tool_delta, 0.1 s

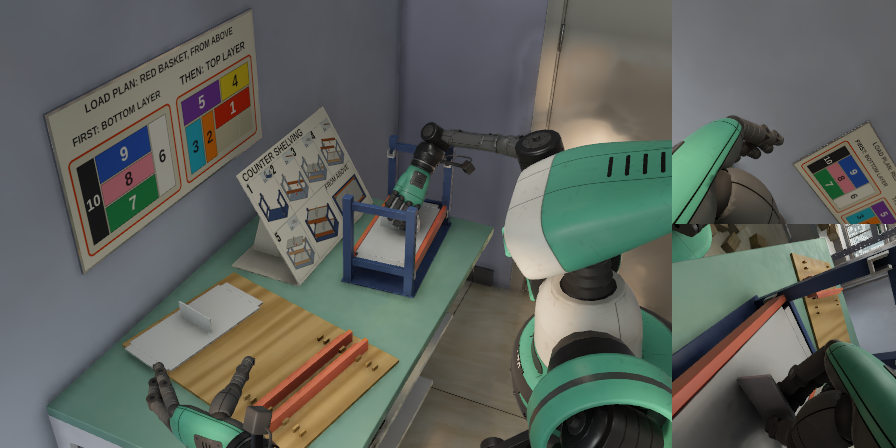R 143 992 1558, -39 91 11, -22 2 -97, 4, tips 16 35 124, 22 55 126, 5 54 125, -12 50 122, -28 52 109. L -185 695 736, -7 -5 100, 100 -6 7, 96, tips 15 12 123, 21 -106 124, 4 -106 125, -13 -107 122, -28 -104 102. Base. Camera 1886, -1 54 84, 100 2 0

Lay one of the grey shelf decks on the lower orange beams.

R500500500500500500511t500495500i499508500m500507500r500511500l500508500 L500500500 B500500500
